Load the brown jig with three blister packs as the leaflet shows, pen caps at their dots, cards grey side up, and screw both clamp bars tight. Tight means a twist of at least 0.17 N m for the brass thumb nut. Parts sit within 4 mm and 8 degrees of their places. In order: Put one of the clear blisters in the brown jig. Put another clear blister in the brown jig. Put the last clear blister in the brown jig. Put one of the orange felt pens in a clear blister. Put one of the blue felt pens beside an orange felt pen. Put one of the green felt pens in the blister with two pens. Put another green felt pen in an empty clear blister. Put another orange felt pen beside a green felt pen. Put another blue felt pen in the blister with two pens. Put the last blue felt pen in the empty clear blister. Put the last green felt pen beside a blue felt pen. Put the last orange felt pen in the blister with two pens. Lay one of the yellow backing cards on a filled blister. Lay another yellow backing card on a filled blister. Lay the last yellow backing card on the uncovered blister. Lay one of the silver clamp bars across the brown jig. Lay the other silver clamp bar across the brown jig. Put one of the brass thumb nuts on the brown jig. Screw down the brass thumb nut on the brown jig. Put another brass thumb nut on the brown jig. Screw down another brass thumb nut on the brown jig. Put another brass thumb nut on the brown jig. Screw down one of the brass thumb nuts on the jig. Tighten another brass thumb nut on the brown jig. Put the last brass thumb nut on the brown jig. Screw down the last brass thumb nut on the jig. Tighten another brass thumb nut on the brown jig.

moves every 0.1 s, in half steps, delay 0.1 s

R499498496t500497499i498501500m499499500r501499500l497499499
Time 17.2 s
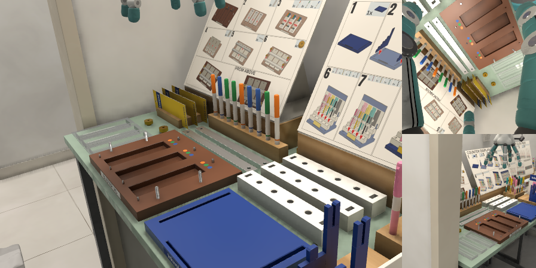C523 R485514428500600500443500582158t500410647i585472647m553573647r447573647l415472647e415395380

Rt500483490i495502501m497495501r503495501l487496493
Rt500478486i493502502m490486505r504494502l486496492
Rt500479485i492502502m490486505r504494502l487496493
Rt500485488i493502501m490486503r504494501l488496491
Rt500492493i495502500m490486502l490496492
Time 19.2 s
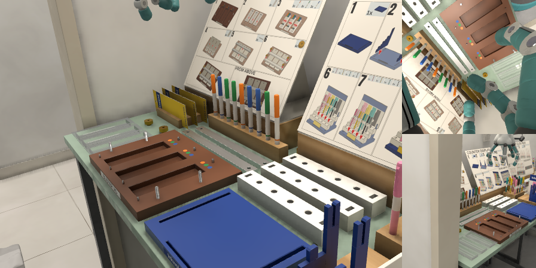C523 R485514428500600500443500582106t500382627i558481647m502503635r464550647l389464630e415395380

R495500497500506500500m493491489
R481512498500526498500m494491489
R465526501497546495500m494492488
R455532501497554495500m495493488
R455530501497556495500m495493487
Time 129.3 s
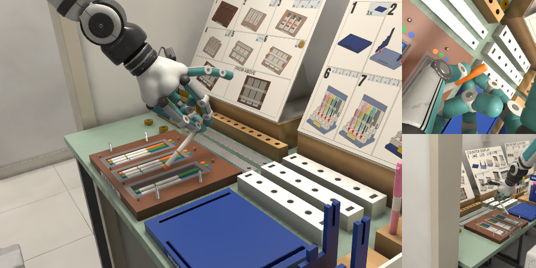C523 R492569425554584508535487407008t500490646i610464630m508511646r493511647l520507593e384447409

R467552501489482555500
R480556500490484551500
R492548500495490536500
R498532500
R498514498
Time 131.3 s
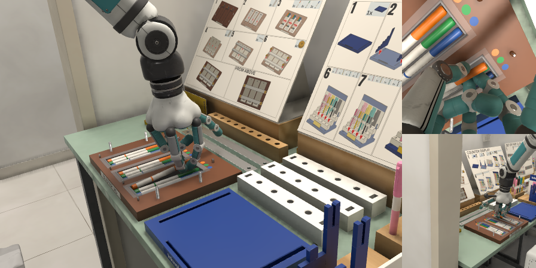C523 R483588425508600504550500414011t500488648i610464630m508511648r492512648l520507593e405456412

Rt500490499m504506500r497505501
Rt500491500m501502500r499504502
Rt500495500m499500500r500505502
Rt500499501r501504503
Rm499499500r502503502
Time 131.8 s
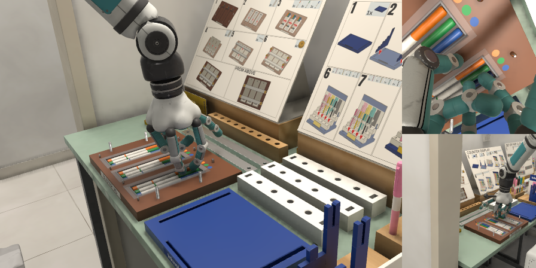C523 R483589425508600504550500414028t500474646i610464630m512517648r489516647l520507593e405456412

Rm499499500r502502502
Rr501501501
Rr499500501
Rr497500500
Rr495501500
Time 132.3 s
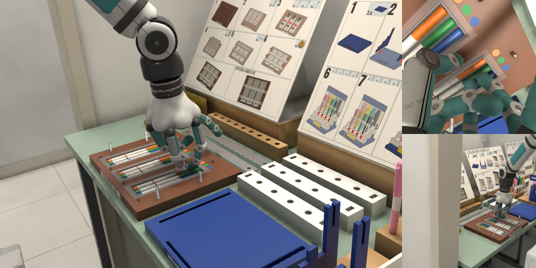C523 R483589425508600504550500414025t500475647i610464630m511515648r492515648l520507593e405456412

Rr493502500
Rr493503500
Rr494504501
Rr497504502
Rr501503503
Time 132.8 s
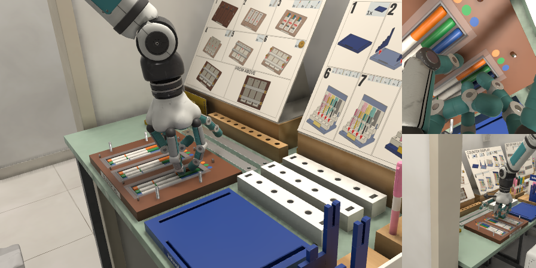C523 R483589425508600504550500414027t500475647i610464630m511515648r486516647l520507593e405456412

Rr507500501
Rr510499500
Rr511499500
Rr507499500
Rr500501500
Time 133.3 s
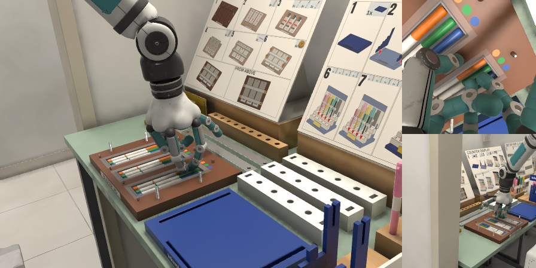C523 R483589425508600504550500414024t500475647i610464630m511515648r495515647l520507593e405456412

Rr492502501
Rr490502501
Rr491501500
Rr491502500
Rr492504500
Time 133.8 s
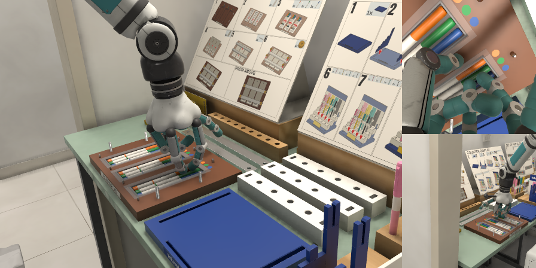C523 R483589425508600504550500414025t500475647i610464630m511515648r490514647l520507593e405456412

Rr495505501
Rr500505502
Rr507502502
Rr512500500
R500490498r513501500
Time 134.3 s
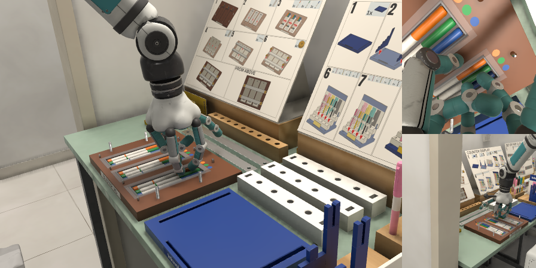C523 R483589425508600504550500414028t500475647i610464630m511515648r486517647l520507593e405456412

R500466498r511499499
R500442498r499498500
R498434498m500501499r493498500
R498444500500500502500m500501499r491500500
R500470500m501501499r494501500
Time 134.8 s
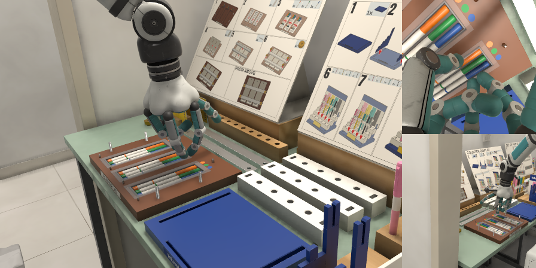C523 R483579425508600504550500414024t500475647i610464630m511515648r495515647l520507593e399453411

Rr497501500
hold
Rr499500500
Rt500487499i490503508m504506499r495505499l498499509
Rt500481502i488504509l495498513
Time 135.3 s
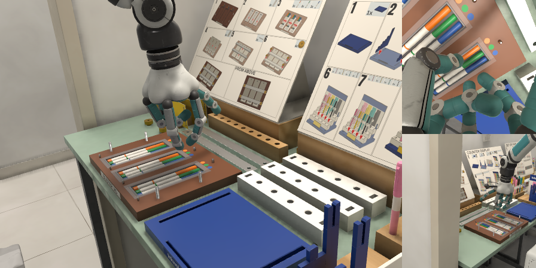C523 R483575425507600504550500414027t500475647i610464630m512516647r489516647l520507593e398452411

Rt500474504i486505510m504506500r490513505l495498513
Rt500474502i485505509r491513505l494498513
Rt500473500i485505508r491514504l493498513
Rt500473497i484505507m501501500r490514502l492498512
Rt500474495i484505506r490514502l491497512
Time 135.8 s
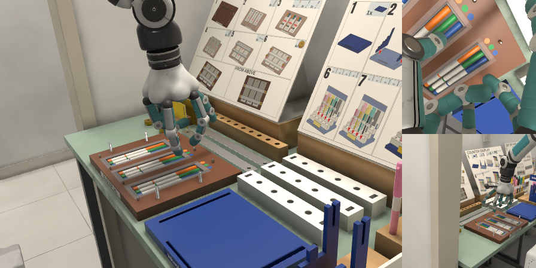C523 R483575425507600504550500414064t500444650i593470642m516522646r479529651l514504609e398452411

Rt500474492i484505505r490514501l492498510
Rt500475490i484505504r490514500l495498508
Rt500479490i483505503r490514499l496499506
Rt500485493i483505502r490514498l497499505
Rt500490495i483505501r490514497l497499505
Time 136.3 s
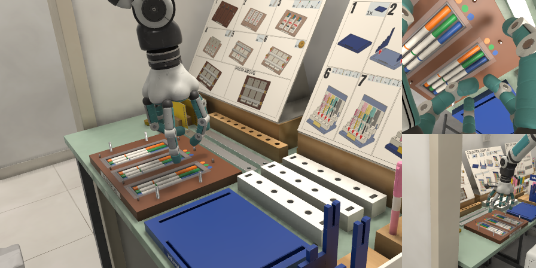C523 R483575425507600504550500414112t500400639i567478651m517523646r463551653l503501626e398452411

Rt500492496i484505500r490514496l498499505
R496496509500488498500t500497498i494502500r496505498l500500501
R487490535497458495500t500497498i494502499r496505498l499500501
R482486559494430491500t500497498i494502500r496505498l499500502
R477488568492416489500t500498499i494502499l499500502
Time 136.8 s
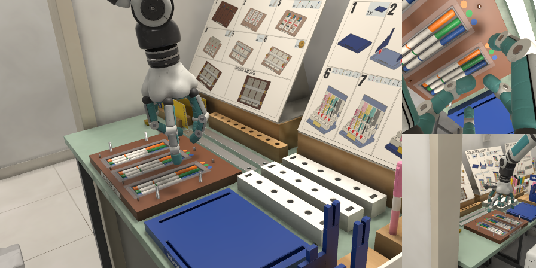C523 R482574429508600504562498421132t500388633i549484652m517523646r452566649l501500631e396451412

R477490568490414490500t500498499i494502500r497505498
R479492568490412490500t500498499i494502499r497505498l499499502
R479492568492412491500t500497498i494502499r497505497
R479492566492412489500t500497498i494502499r496505497
R479492566490412490500t500497498i494502499r496505497l499500502
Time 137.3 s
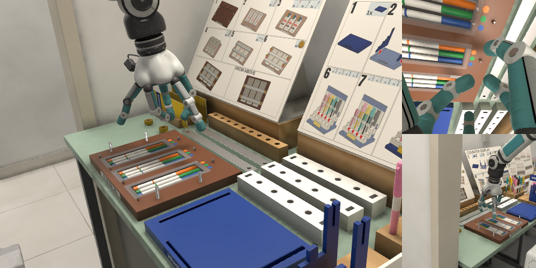C523 R477572447514599504599486490141t500384630i540487651m517523646r446574646l499500634e391450416

R479492566487414488500t500497497i494502498r496505497
R481492567489414488500t500496497i494502499r497505497l499500502
R479492568489412488500t500497497i495502498r497504497l499500501
R479490568487412488500t500498498i495502498r497504497l499499502
R479490568487414486500t500496496r497504497l499499502
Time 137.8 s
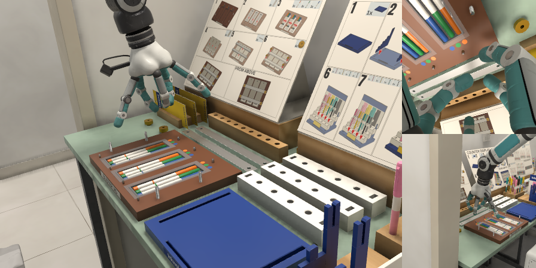C523 R472570466520598507572480567151t500378626i532490649m517523646r441581642l498499637e388449420

R479492568487414484500t500498498i497501499r497504497l499499502
R479492568487414484500t500498498r497503497l498500502
R479492568487414484500t500499498r498503497
R479492568486414482500t500498498r498503497l498500502
R486494568484414481500r498504497
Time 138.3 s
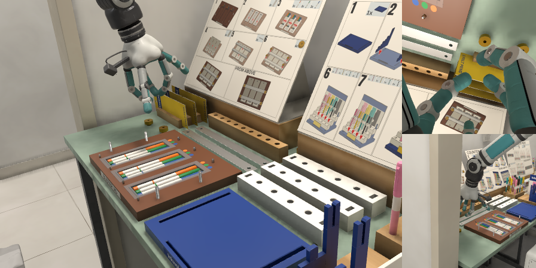C523 R467568485526596512498488599157t500376623i528491647m517523646r437586638l496499640e386450425

R502498569484414481500t500498498r497504496
R520506565484422481500t500500499r497504496l498499501
R536516556486438482500r497503497l498499502
R537524539491458488500t500498498r497504496
R522526518496480493500t500498498r497504496
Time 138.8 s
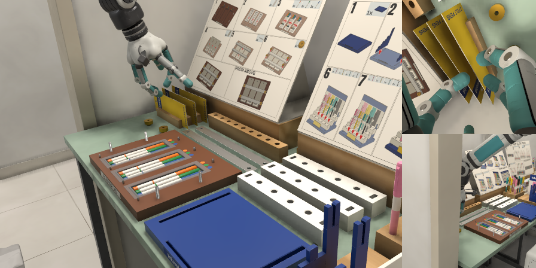C523 R470570504531593518432508573158t500379626i527491647m517523646r434591633l493498642e390453433

R507520503l499500501
R500510498t500498498l499500501
Rt500498498
Rl499500501
Rt500499499
